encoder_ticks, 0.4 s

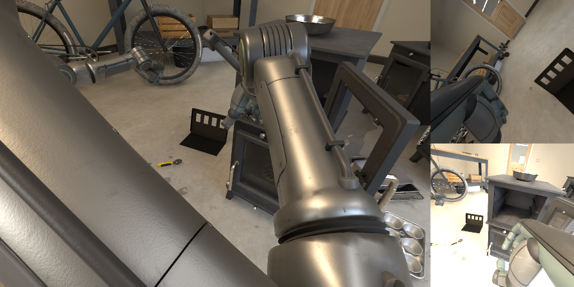R joints -3 60 136 58 -65 49, 460 -352 648, 0 43 -90, 100 0 0, 11, tips 21 35 128, 21 76 130, 8 52 89, -12 48 78, -26 46 71. L joints 36 7 59 -31 -54 27, 826 346 442, 13 39 -91, -95 -21 -23, 0, tips 25 -52 95, 20 -57 148, 7 -52 89, -12 -48 78, -27 -46 71. Torso joints 442. Camera 55 -580 921, 66 46 -59, 59 -81 3
2012,2734,3592,2707,1307,2604,11,21,35,128,21,76,130,8,52,89,-12,48,78,-26,46,71,2458,2127,2715,1700,1438,2350,0,25,-52,95,20,-57,148,7,-52,89,-12,-48,78,-27,-46,71,442

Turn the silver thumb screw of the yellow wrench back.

2009,2728,3589,2704,1307,2598,11,21,35,128,21,76,130,8,52,89,-12,48,78,-26,46,70,2459,2126,2705,1696,1445,2356,0,25,-52,96,20,-57,148,7,-52,89,-12,-48,78,-27,-46,71,462
